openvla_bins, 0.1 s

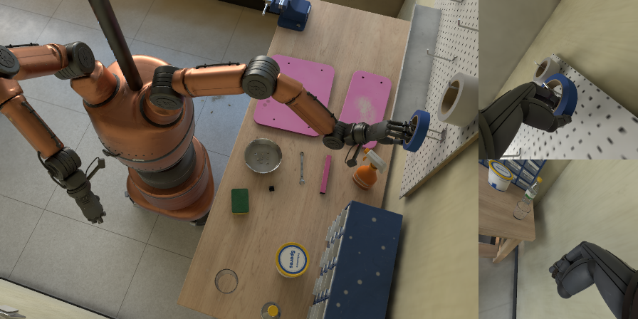R -412 164 1238, 1 38 92, 44 83 -35, 0, tips 18 37 67, 14 40 105, 5 36 63, -8 34 56. L 470 -53 1133, 95 29 -14, 1 40 92, 11, tips 12 -25 105, 17 -49 105, 4 -47 105, -11 -51 102. Camera 1519, -1 -39 -92

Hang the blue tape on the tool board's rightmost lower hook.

128 128 128 128 128 128 0 128 128 128 128 128 128 128 128 128 128 128 128 131 130 131 128 128 128 0 128 128 128 128 128 128 128 128 128 128 128 128
